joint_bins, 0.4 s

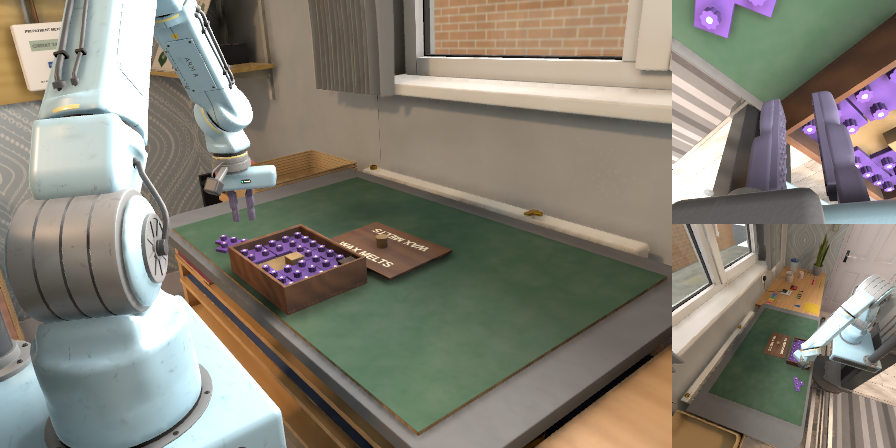R joints -60 39 -11 108 2 40 -28, 362 392 95, 0 0 -100, 85 -52 0, 17. Torso joints 509. Base. Camera 13 -511 431, 49 79 -37, 83 -55 -8

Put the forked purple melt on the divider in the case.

120 159 134 85 120 142 110 60 128 128 128 128
